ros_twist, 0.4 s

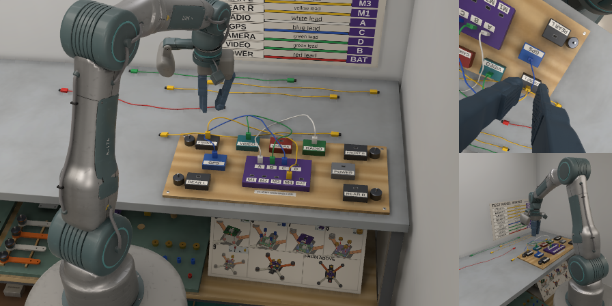R 387 -314 954, 4 6 -100, 20 98 6, 19. Base. Camera -950 -65 1964, 74 -17 -65, -24 -97 -3

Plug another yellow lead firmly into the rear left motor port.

twist: {linear: {x: 0.164, y: 0.075, z: -0.048}, angular: {x: 0.23, y: 0.03, z: 0.99}}
gripper: {position: 0.019}
cmd_vel: {linear: {x: 0.000, y: 0.000}, angular: {z: 0.000}}
